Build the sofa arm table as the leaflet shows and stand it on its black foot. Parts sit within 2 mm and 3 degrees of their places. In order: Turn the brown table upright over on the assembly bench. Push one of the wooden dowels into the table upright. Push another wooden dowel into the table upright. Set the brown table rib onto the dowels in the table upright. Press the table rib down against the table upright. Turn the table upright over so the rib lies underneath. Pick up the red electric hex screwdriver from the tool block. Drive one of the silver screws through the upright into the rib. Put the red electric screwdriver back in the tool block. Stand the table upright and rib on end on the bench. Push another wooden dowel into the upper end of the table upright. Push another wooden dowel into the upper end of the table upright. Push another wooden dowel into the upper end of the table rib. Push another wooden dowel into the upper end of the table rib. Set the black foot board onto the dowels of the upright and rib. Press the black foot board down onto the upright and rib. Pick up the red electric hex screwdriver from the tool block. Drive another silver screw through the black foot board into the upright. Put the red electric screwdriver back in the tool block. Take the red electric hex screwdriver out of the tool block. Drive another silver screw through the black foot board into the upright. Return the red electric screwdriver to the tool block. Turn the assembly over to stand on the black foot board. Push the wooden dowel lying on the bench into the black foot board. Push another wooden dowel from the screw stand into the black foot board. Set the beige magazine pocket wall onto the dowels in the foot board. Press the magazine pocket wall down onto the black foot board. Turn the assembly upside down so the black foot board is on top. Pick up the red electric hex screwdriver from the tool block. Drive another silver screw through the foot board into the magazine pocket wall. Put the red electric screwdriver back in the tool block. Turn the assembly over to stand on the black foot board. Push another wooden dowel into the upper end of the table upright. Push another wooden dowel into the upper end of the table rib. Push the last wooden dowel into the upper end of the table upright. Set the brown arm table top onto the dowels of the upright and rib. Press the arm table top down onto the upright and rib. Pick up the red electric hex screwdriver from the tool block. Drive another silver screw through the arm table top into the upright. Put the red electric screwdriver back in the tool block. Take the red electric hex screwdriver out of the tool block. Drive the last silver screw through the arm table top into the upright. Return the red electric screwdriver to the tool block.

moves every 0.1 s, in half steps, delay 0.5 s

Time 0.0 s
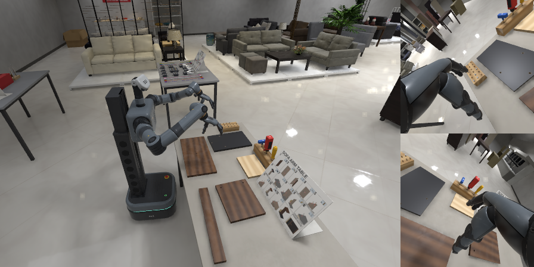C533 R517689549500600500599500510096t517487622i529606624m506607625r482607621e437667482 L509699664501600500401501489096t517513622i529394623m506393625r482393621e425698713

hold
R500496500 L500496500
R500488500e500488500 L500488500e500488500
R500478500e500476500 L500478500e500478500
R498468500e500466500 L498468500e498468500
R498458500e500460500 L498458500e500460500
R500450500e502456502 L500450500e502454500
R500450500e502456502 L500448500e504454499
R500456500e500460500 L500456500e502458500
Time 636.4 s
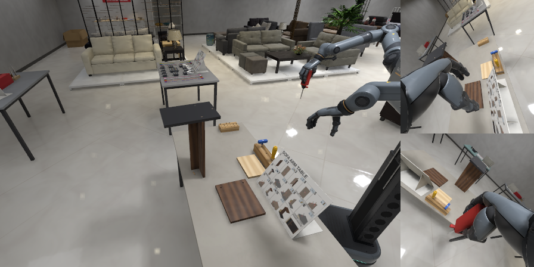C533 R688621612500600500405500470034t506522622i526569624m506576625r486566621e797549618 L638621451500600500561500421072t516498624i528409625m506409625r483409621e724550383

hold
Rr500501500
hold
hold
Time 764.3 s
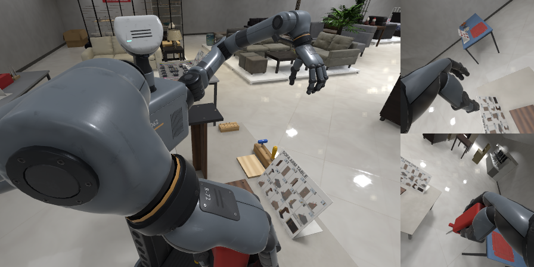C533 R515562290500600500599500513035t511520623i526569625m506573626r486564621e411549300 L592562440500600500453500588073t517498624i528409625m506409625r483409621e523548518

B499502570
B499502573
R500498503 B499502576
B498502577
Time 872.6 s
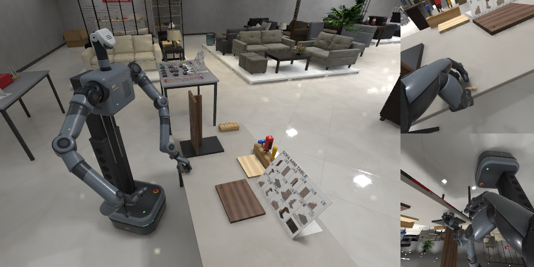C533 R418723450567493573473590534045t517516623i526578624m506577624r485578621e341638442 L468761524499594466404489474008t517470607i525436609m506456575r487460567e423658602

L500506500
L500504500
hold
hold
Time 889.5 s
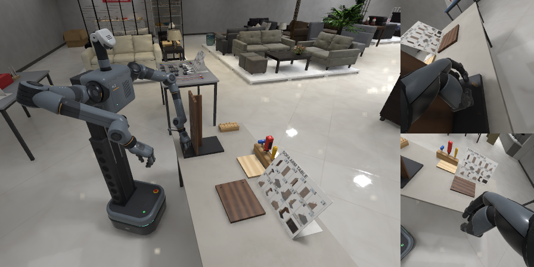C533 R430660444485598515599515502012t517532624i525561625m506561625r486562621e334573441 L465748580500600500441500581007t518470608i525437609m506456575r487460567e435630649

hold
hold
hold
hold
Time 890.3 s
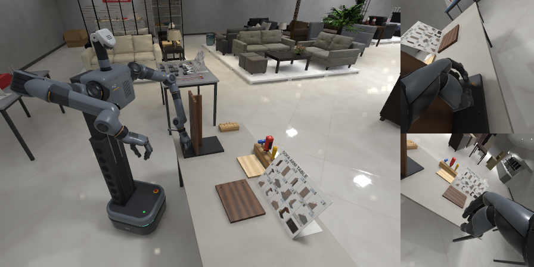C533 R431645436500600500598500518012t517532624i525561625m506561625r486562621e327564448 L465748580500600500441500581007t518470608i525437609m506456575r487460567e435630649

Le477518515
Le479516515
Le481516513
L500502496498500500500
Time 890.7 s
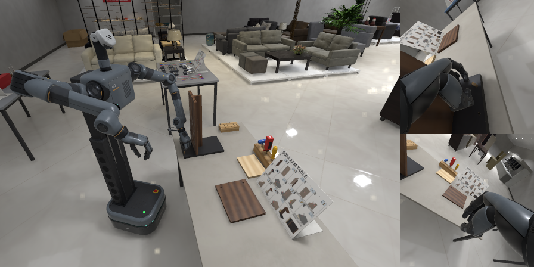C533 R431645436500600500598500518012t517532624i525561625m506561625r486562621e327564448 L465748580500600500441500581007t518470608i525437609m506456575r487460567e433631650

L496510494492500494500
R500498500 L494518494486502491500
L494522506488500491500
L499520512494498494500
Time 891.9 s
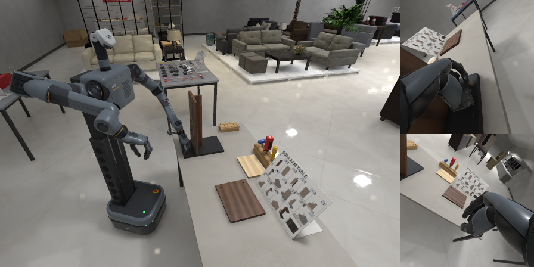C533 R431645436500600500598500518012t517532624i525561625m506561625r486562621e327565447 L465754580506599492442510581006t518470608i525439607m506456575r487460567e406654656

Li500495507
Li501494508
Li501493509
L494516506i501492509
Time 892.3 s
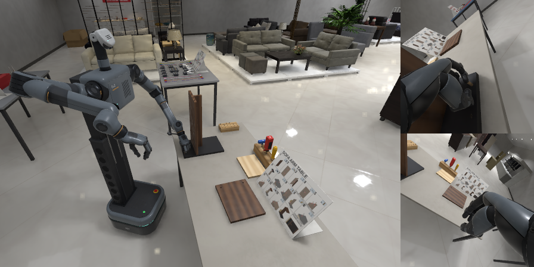C533 R431645436500600500598500518012t517532624i525561625m506561625r486562621e327565447 L465756579507599490442512580006t518470608i525439605m506456575r487460567e403657654

L496508506i501491509
L496500504i501490508
L498490502
L500478500
L500466500i501495501
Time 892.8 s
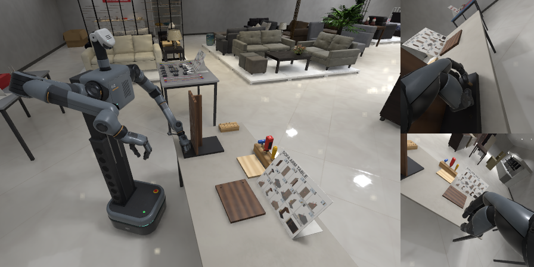C533 R431645436500600500598500518012t517532624i525561625m506561625r486562621e327565447 L466756579507599490442512580005t518470608i525440606m506456575r487460567e402658653

L494458504502494494500i500504496
L481458513503482482500i500507495e515452531
L469456521505472474500i500506495e493462534
L465456528507468474500
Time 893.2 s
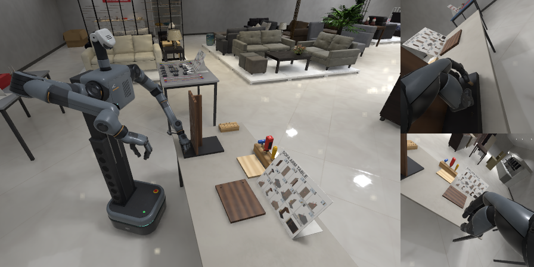C533 R431645436500600500598500518012t517532624i525561625m506561625r486562621e327565447 L465754580506599491442511581008t518470608i526434613m506456575r487460567e405655656

L463456536507466476500i500501499
L462454548505462480500
L463454560501460488500
L465458574498460496500
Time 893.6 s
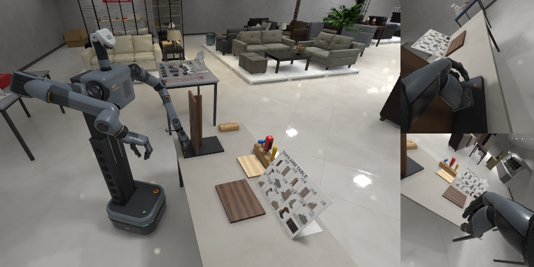C533 R431645436500600500598500518012t517532624i525561625m506561625r486562621e327565447 L464745581513599493437513577009t517470608i526434611m506456575r487460567e411644662

L468462585494458504500e468452539
L472464591492458510500e474440537
L482466591491460512500e479432533
L494466594491460512500e483424529
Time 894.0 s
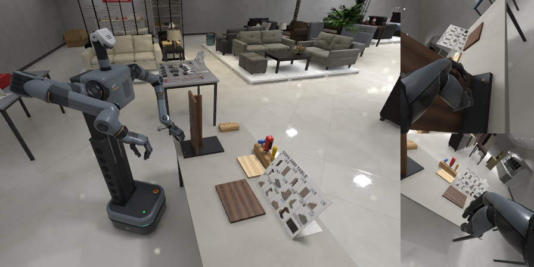C533 R431645436500600500598500518012t517532624i525561625m506561625r486562621e327565447 L455734591531595504421524556007t518470608i525437609m506456575r487460567e401638672

L508464596492460510500e493422520
L524466593492464510500e501420514
L540468588492468510500e506428506
L554470582494470510500e510438504
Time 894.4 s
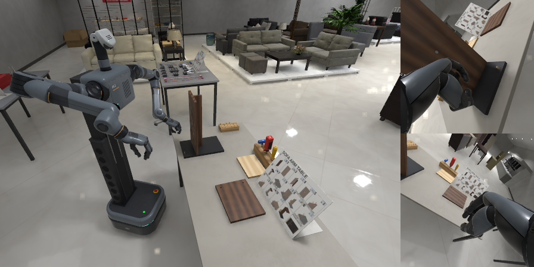C533 R431645436500600500598500518012t517532624i525561625m506561625r486562621e327565447 L448725610525597508407522528007t518470608i525437609m506456575r487460567e395625680

L563472577496472508500e510446500
L567472573496474506500e514454495
L569474571494476508500e514462493
L569474571494476508500e508472496
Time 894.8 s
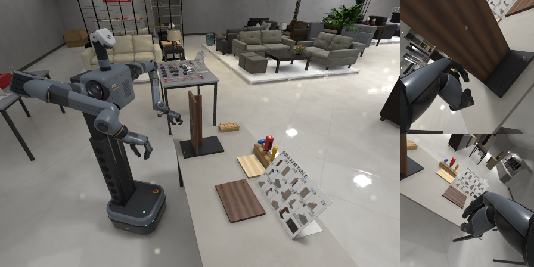C533 R431645436500600500598500518012t517532624i525561625m506561625r486562621e327565447 L450719628516599507401516503007t518470608i525437609m506456575r487460567e394612683

L569474571496476506500
L569474573496476506500
L555478558496480506500
L527488529
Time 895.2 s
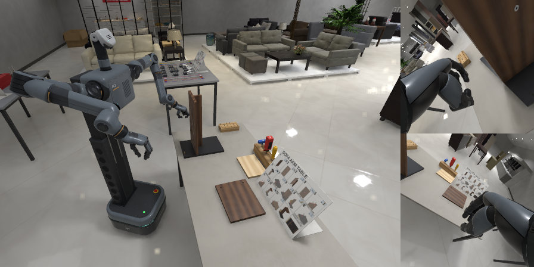C533 R431645436500600500598500518012t517532624i525561625m506561625r486562621e327565447 L464712647507600504403508478007t518470608i525437609m506456575r487460567e398597682

L506498506500498500500
hold
hold
L498500500
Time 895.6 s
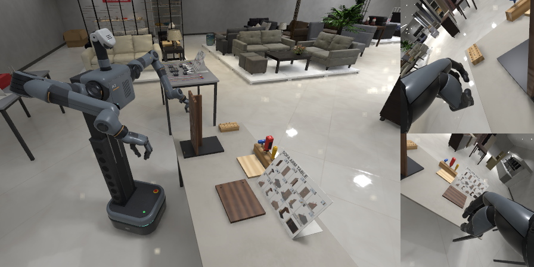C533 R431645436500600500598500518012t517532624i525561625m506561625r486562621e327565447 L477707661501600501407502463007t518470608i525437609m506456575r487460567e399595682

hold
B506500505
B517500514
B530501525
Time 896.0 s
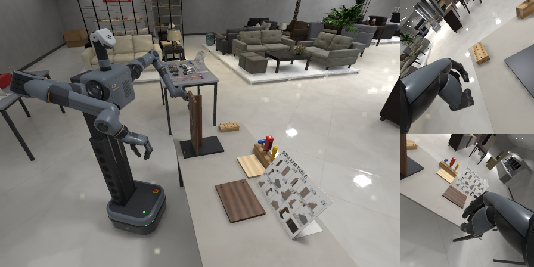C533 R431645436500600500598500518012t517532624i525561625m506561625r486562621e327565447 L481705664500600500409500459007t518470608i525437609m506456575r487460567e399595681

R514506500 L508504500 B541501534
B551502541
B558502546
R506500502 B562503550
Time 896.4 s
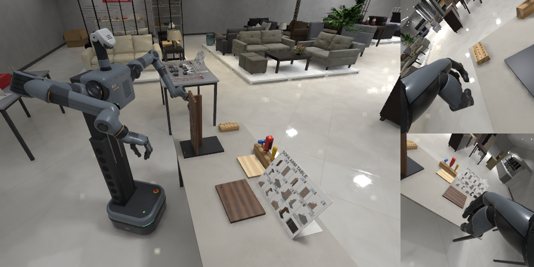C533 R432645436500600500598500519012t517532624i525561625m506561625r486562621e328565447 L481705665500600500409500459007t518470608i525437609m506456575r487460567e400595681

B562503550
L497500504 B560503548
B555502543
L498500502 B547502536
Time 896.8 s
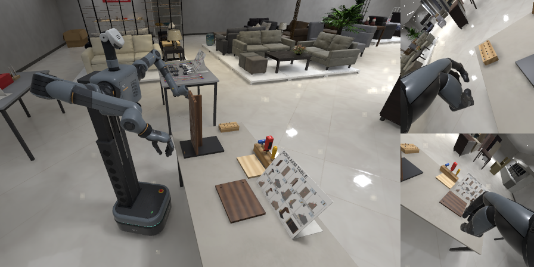C533 R460645442500600500596500528012t517532624i525561625m506561625r486562621e356565442 L487705673500600500413500450007t518470608i525437609m506456575r487460567e405594683

B537501529
B526501519
R489496497 L492496498 B513500508
R487496496 L495496496
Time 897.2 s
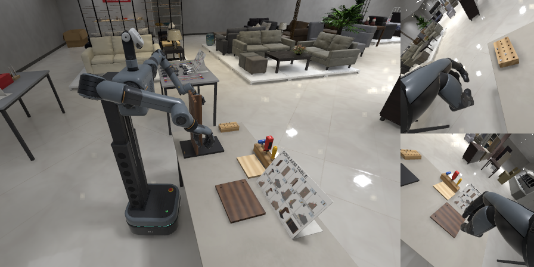C533 R505645456500600500591500542012t517532624i525561625m506561625r486562621e401565441 L496705689500600500422500437007t518470608i525437609m506456575r487460567e412594686

hold
hold
hold
hold
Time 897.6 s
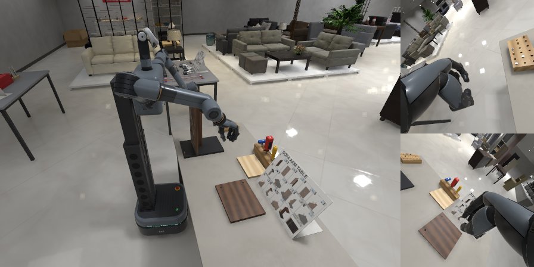C533 R532646469499600500586501551012t517532624i525561625m506561625r486562621e429565443 L501706700500600500428500430007t518470608i525437609m506456575r487460567e417594688

hold
hold
hold
hold
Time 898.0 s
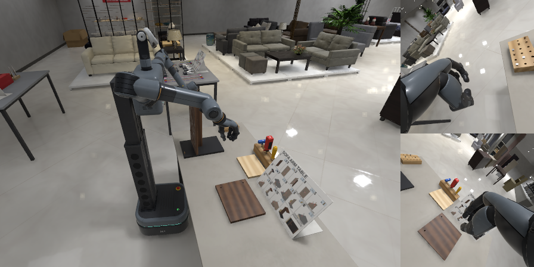C533 R531645468500600500586500551012t517532624i525561625m506561625r486562621e430565443 L500705699500600500428500430007t518470608i525437609m506456575r487460567e418595688

hold
R502506501 L502506501
R502518501e500518500 L502518501e500518500
R500534500e500536500 L500534500e500534500
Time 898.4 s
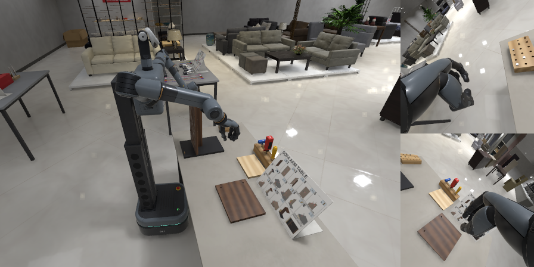C533 R532645469500600500586500551012t517532624i525561625m506561625r486562621e430565443 L501705700500600500428500430007t518470608i525437609m506456575r487460567e418595688

R500546500e500544500 L498546499e500546500
R500554500e503546499 L500552500e502554501
R500550500e503544499 L500550500e500550500
R500542500e500540500 L500542500e500542500
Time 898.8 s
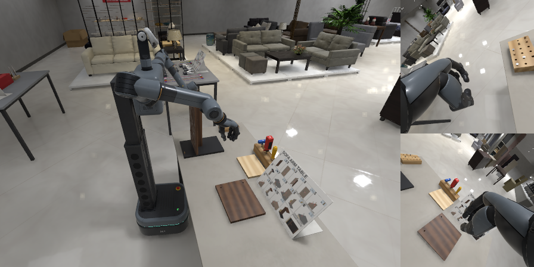C533 R532646469500600500586500551012t517532624i525561625m506561625r486562621e430566443 L501706700500600500428500430007t518470608i525437609m506456575r487460567e418597688

R500538500e500540500 L500538500e500538500
R498538499e500540500 L500538500e500538500
R498536499e500538500 L500536500e500538500
R500534500e500536500 L500534500e500536500
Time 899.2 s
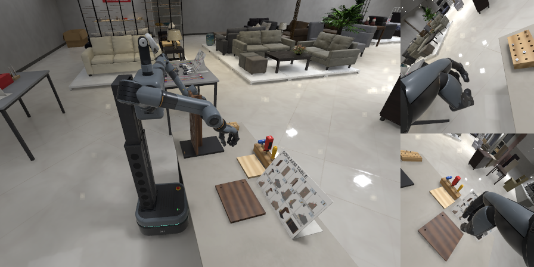C533 R532655469500600500586500551012t517532624i525561625m506561625r486562621e430574443 L500715700500600500428500430007t518470608i525437609m506456575r487460567e418605688

R500528500e497536501 L500528500e500528500
Re495524503 L500514500e501514498
R500502500
hold
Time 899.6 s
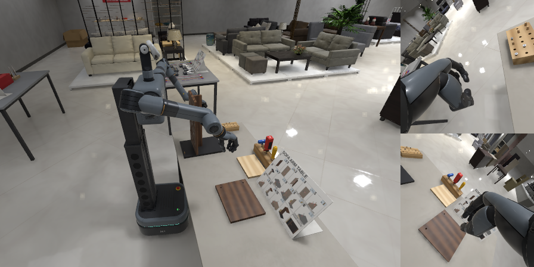C533 R532665469500600500586500551012t517532624i525561625m506561625r486562621e430583443 L500725700500600500428500430007t518470608i525437609m506456575r487460567e418614688

L498500499
hold
L504502499t500499500i500501500
L537508489500502500500t500498499i500503499
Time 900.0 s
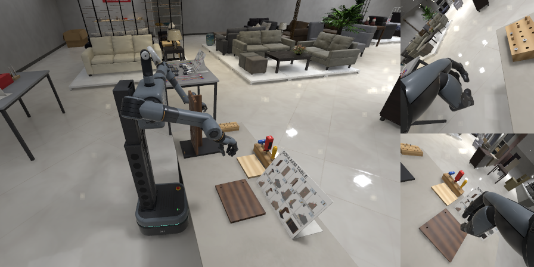C533 R532670469500600500586500551012t517532624i525561625m506561625r486562621e430590443 L501730700500600500428500430007t518470608i525437609m506456575r487460567e418620688

L577516476500506500500t500499500i500501500
L598520468500508500500t500497499i500503499m500500499
L601520467500508500500t500500501i500499500m500500501
L599518466502508501500m500500501
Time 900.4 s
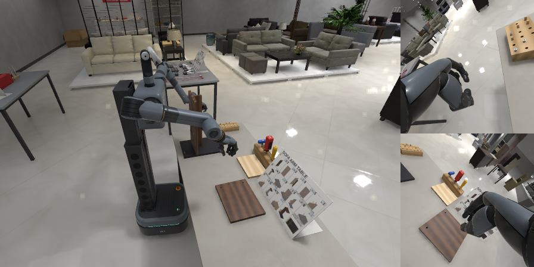C533 R532670469500600500586500551012t517532624i525561625m506561625r486562621e430590443 L501730700500600500428500430007t518470608i525437609m506456575r487460567e418620688

L598516468502506501500i500499501m500500501
L596516469501506498500t500501500
L598518468501508498500m500500499e575554467
L598520468503508499500e578546460
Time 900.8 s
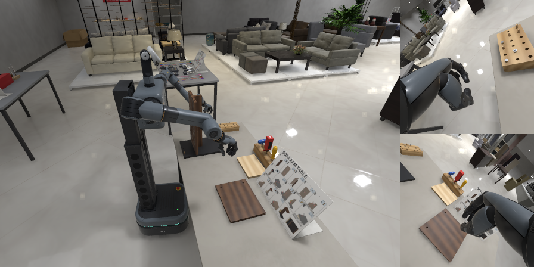C533 R532670469500600500586500551012t517532624i525561625m506561625r486562621e430590443 L517734695500600499425500433004t518468607i525439608m506456575r487460567e424631689

L600518469503506499500e580542452
L598518468501506498500
L596518469501506498500
L579524475503506499500
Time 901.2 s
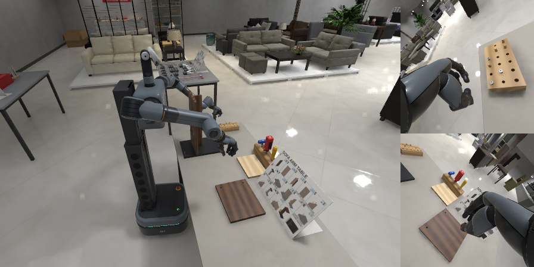C533 R532670468500600500586500551012t517532624i525561625m506561625r486562621e430590443 L538737688500600499422499437005t517469608i525438609m506456576r487460567e437646684

L560530481503504499500
L532522491501502498500
hold
hold
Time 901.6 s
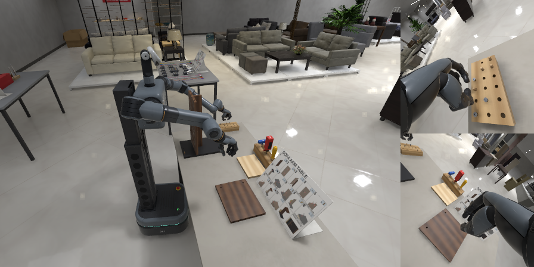C533 R532670469500600500586500551012t517532624i525561625m506561625r486562621e430590443 L563742680499600499419499442005t517469608i525438609m506456575r487460567e460657670

hold
L511502506
L520506509
L517514505
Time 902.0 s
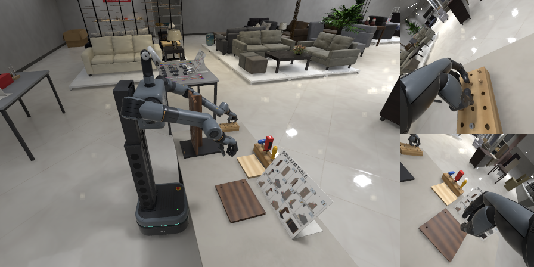C533 R532670468500600500586500551012t517532624i525561625m506561625r486562621e430590443 L571747677499600500417499444005t517469608i525438609m506456575r487460567e468661661

L508520502
L501516503
L499510502
L500510500
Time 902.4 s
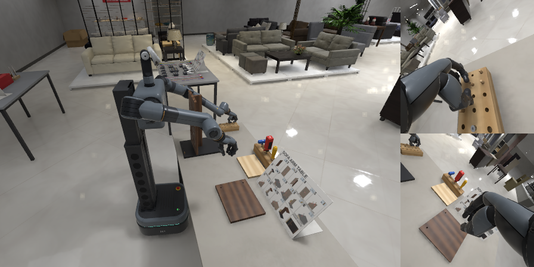C533 R532670469500600500586500551012t517532624i525561625m506561625r486562621e430590443 L572747679500600500417500444005t517469608i525438609m506456575r487460567e469662659

L500510500
hold
hold
Li500499500
